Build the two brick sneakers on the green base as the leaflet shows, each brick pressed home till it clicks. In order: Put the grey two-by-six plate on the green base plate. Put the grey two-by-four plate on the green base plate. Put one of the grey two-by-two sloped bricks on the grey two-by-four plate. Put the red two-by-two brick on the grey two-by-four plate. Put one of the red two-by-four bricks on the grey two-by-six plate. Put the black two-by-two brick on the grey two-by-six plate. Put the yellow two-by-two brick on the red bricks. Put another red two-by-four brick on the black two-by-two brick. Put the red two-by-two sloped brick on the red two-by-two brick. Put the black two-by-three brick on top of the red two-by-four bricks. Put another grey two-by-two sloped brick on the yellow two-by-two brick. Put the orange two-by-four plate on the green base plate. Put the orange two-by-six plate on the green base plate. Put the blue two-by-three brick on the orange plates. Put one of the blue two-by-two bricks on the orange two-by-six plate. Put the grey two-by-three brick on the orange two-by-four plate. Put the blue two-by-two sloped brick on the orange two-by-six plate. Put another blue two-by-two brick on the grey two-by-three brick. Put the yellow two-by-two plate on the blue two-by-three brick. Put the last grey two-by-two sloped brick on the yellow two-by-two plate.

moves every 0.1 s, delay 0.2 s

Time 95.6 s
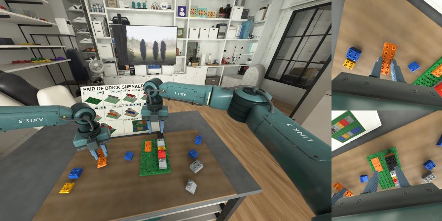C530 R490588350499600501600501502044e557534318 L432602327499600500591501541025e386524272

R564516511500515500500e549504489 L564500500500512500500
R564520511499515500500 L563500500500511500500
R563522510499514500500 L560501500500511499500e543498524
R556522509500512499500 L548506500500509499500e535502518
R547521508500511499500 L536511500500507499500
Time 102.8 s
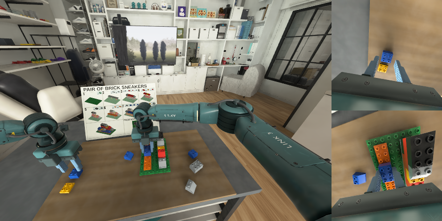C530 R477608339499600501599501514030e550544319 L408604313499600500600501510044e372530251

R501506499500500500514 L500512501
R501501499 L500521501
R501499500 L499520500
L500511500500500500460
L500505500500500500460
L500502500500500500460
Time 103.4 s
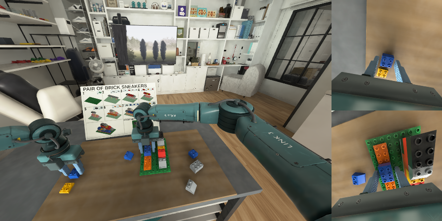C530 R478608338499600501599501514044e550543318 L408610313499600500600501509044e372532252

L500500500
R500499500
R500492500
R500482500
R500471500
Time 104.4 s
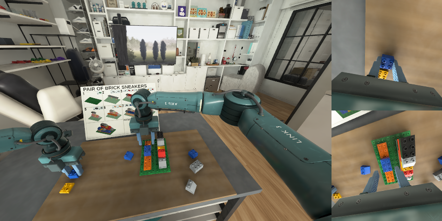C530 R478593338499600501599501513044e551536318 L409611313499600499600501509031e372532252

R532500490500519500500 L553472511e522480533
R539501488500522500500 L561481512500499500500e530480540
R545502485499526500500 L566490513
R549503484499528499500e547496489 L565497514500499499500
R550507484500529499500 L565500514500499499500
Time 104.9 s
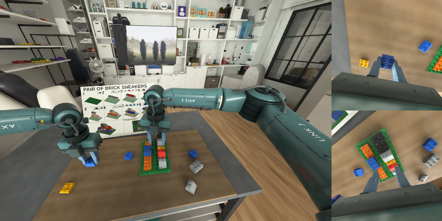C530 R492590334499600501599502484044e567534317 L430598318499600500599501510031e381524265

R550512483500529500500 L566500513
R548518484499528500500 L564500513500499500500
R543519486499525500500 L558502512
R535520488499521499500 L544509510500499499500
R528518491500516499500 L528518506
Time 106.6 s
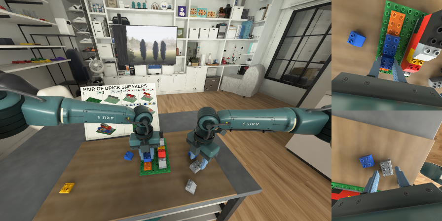C530 R532604321499600501558501418044e605539301 L478607329499600500599501513031e417527294

R500501500 L501501501
L504501501
L503507500
L499512499
L498512498
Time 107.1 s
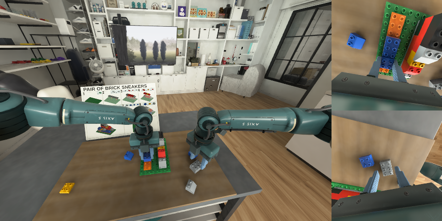C530 R532604321499600501558501418044e605539301 L479608330499600500599501513031e418528295

hold
hold
R500511501 L499505499500500500514
R500521501 L499501499
R500519501 L499500499
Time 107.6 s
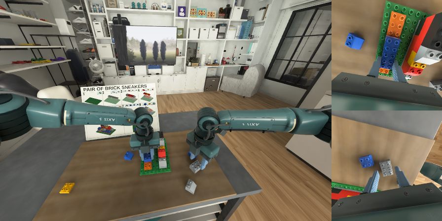C530 R532604321499600501558501418044e604539302 L478609330499600500599501513031e418528295

R499511500500500500460
R500505500500500500460
R500502500500500500460
hold
L500499500
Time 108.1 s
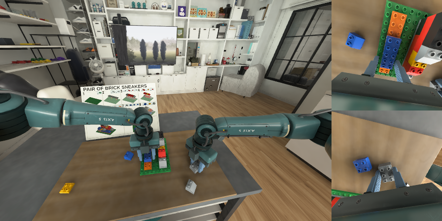C530 R532611321499600500558501418031e604542302 L478609329499600500599501513045e418528294

L500495500
L500489500
L499483499500499500500
R500499500 L497480498500497500500
R500494500 L491482493500488500500
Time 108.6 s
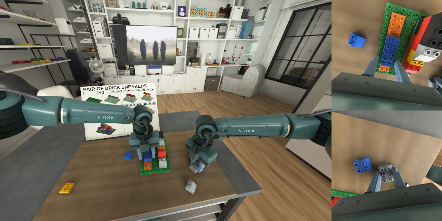C530 R532611321499600500558501418030e604542302 L478605329499600500599501513045e417527294

R499486501 L483488487500479500500
R498476501500499500500e501487499 L475495480499468500500
R494470503500496500500e496484502 L469500476499460500500e472487481
R481467510500489500500e483484511 L466502474500456500500
R466467519500482500500e468483520 L466503473500455500500
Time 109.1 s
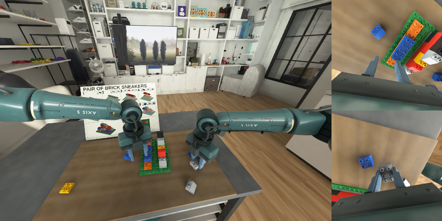C530 R531604321499600501559501419030e604539302 L470599322499600500587501549045e410520289

R453469526500475500500 L468504475499458500500
R445472530500470500500 L472503478499462500500
R443482531500468500500 L480502485500473501500
R442492532501467501500 L487501491500483501500
R443499533501467501500 L494500496
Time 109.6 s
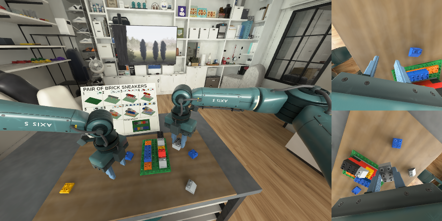C530 R509588333500600500587500450030e585531312 L454600309499600500530500595045e395516277

R444501532501468501500 L498500498499498500500
R450509528501472501500
R461519523501478501500 L501500500500500500500
R476533515501486500500
R490543508501494500500
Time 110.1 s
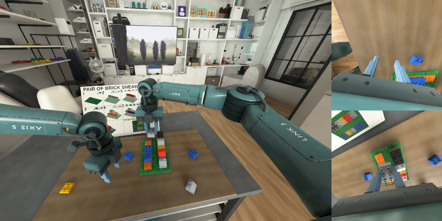C530 R480589349499600500600501504030e552534318 L451600308499600500520501598045e392515274

R498539503501498500500
R501526501
R501513500
hold
hold
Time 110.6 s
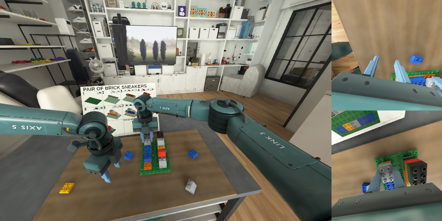C530 R476606351499600500599501514030e543543317 L451600308499600500521500598045e392515274

hold
R501503498
R502506496
R503505497
hold
R499501500500499500500
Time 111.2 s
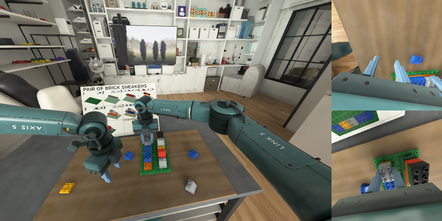C530 R476607351499600501599501514030e544544317 L451600308499600500521500598045e392515274

R496501500
R497504500
R500508500
R501512501
R501515500
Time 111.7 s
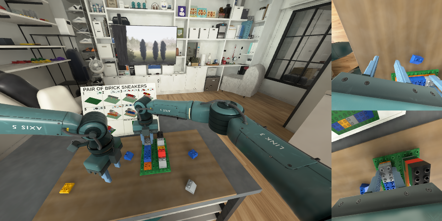C530 R476607351499600501599501514030e543544317 L451600308499600500521500598045e392515274

R501513500 L499501501
hold
hold
hold
R501506501500500500514
R500501501 L500501501
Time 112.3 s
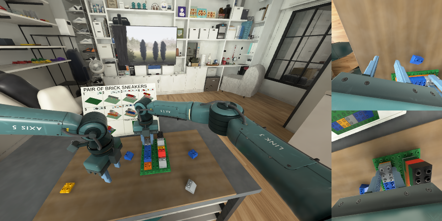C530 R476608351499600501599501514030e543545318 L451600308499600500521500598045e392516275

R500499501 L500501501
R500494500 L500501500
R500488500 L500502500
R499480500 L500503500
R499468500
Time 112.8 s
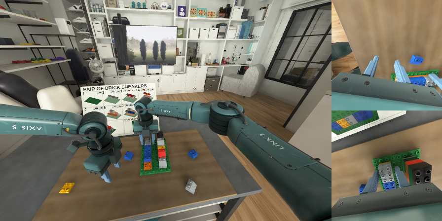C530 R476608351499600501599501514044e544544317 L451601308499600500521500598045e392516274

R501460499 L500502500
R507464498500498500500 L501502503
R515473496499496500500 L502502507
R531486493499493500500 L503502513
R544496489500490500500 L503502519
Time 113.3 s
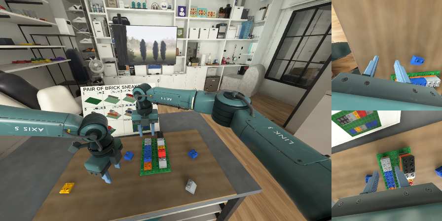C530 R477592350499600501599501515044e546536317 L451602308499600500521500598045e392516275

R555500486500487500500 L505502526
R560502484500485500500 L506502531
R562508484499484499500 L506502533
R562516484499484499500e558505482 L506502532
R559527484499485499500 L505502529
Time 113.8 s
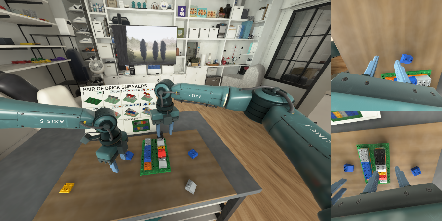C530 R501588344498600501594501535044e572534316 L453603320499600500521501598045e397519280

R551534486500487500500 L504502523
R536530490500491500500 L503502515
R522521494499495500500 L501501509
R510510497 L500500504
R504503499500499499500
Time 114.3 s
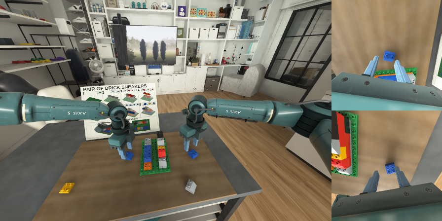C530 R529601337499600501582500557044e598540306 L456604333499600500521501598045e404522287

R500500500
hold
hold
hold
L500512500e502502502
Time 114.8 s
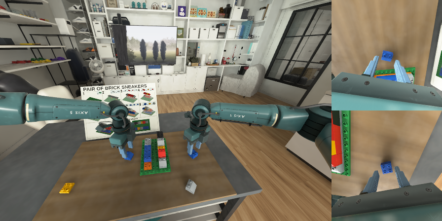C530 R531604336499600501581500559044e600541305 L456604334499600500521500598045e405522287

L499522500
L500521500500499500500
L500512500500499500460
L500506500500500500460
L500502500500500500460
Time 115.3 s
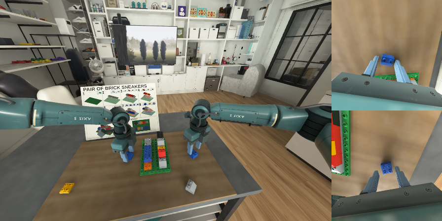C530 R531604336499600501581500558044e600541305 L456611334499600500520500598045e406525288

L500500500500500500466
hold
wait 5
L500499500500501500500
L503493499500504500500
L506485496500509500500
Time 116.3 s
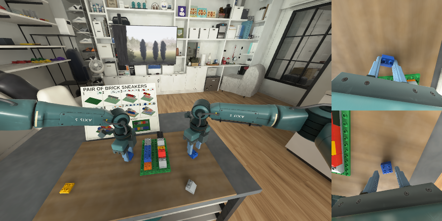C530 R531604336499600501581500558044e600541305 L456612334499600500520500598031e406526289

L512475493500517500500
L518470490500526500500
L524473486500535500500
L527480484500541500500
L529490483499543500500
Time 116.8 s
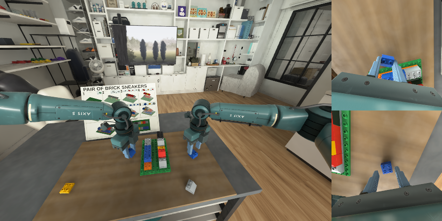C530 R531604336499600501581500558044e600541305 L461603332499600500544500590031e406521288

L530497483499544500500
L526501486500538500500
L521502489500531499500e512500505
L514509492500521499500e510503505
L508517495500513500500
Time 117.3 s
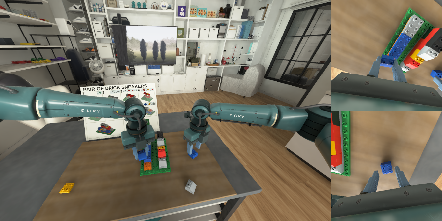C530 R531604336499600501581500558044e600541305 L475597323498600500594501535031e412521290

L504522498500506500500
L501522499
L500513500
L500504500
hold
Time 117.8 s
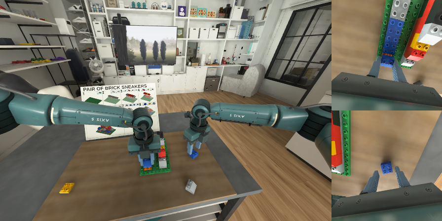C530 R531604336499600501581500558044e600541305 L480606321499600500599501512031e416525293

hold
L499503503
L498506506
L497505504
hold
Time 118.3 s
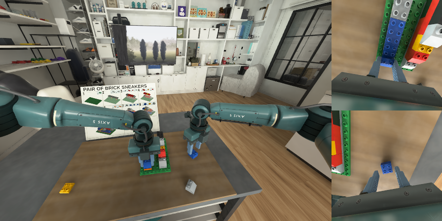C530 R531604336499600501581500558044e600541305 L480608322499600500599501513031e416525293

L501500500
L504501500
L503506500
L500512499
L499512498
